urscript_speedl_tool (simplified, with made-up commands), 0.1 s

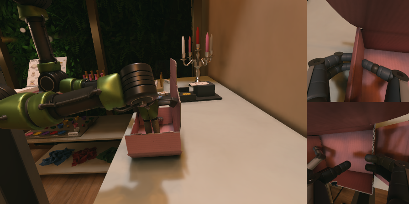R -15 264 489, 11 95 30, 2 30 -95, 29, tips 0 -23 129, 12 23 131, -12 22 130. L 18 304 680, 71 70 6, 4 5 -100, 13, tips 0 15 126, 12 -15 128, -12 -16 128. Base. Camera 331, -3 31 95, 100 8 0

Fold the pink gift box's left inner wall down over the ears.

right: speedl(in_tool([0.000, 0.000, 0.000, 0.00, 0.00, 0.00]), a=5)
right: rq_move(189)
right: set_thumb([0.000, 0.000, 0.000])
right: set_index([0.000, 0.000, 0.000])
right: set_middle([0.000, 0.000, 0.000])
left: speedl(in_tool([-0.022, 0.001, 0.021, 0.00, 0.00, 0.00]), a=5)
left: rq_move(255)
left: set_thumb([0.000, 0.000, 0.000])
left: set_index([0.000, 0.010, -0.001])
left: set_middle([0.000, 0.010, -0.001])
set_base([0.000, 0.000, 0.00])
